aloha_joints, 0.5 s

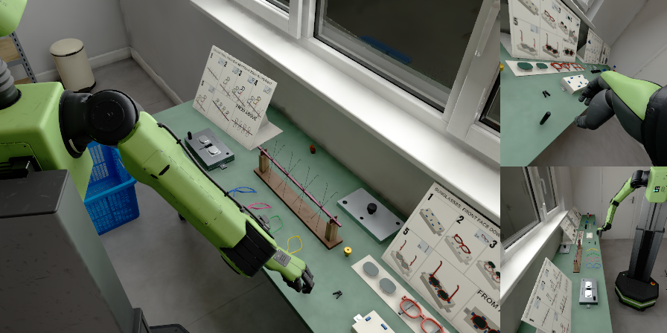R joints -46 40 95 -88 145, 25 -526 121, -16 -22 -96, -56 -78 27, 32, tips 15 23 124, 24 70 126, 6 70 125, -10 40 66. Torso joints 871. Base. Camera -565 -371 1151, 72 -5 -69, -10 -99 -3
[-0.798, 0.705, 1.656, -1.544, 2.534, 0.33, 0.015, 0.023, 0.124, 0.024, 0.070, 0.126, 0.006, 0.070, 0.125, -0.010, 0.040, 0.066, 0.871, 0.000, 0.000, 0.000]

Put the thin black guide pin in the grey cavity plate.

[-0.879, 0.780, 1.623, -1.249, 2.443, 0.33, 0.015, 0.023, 0.124, 0.024, 0.070, 0.126, 0.006, 0.070, 0.125, -0.010, 0.040, 0.066, 0.871, 0.000, 0.000, 0.000]
